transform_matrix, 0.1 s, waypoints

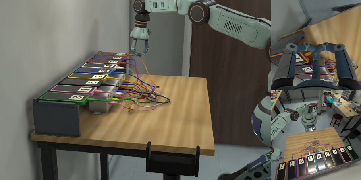R 578 -379 107, 11 5 -99, -61 79 -3, 0, tips 0 -8 132, 7 4 132, -6 4 132. Base. Camera 321 1302 474, 15 -94 -31, -99 -16 1
matrix: -0.783 -0.612 0.107 0.578 -0.611 0.790 0.049 -0.379 -0.115 -0.027 -0.993 0.107; gripper: 0.000; thumb: 0.000 -0.008 0.132; index: 0.007 0.004 0.132; middle: -0.006 0.004 0.132
base: 0.000 0.000 0.000

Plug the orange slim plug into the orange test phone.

matrix: -0.808 -0.577 0.115 0.579 -0.576 0.816 0.051 -0.377 -0.123 -0.025 -0.992 0.106; gripper: 0.009; thumb: 0.000 0.007 0.120; index: -0.013 -0.007 0.113; middle: 0.014 -0.008 0.112
base: 0.001 0.000 0.001
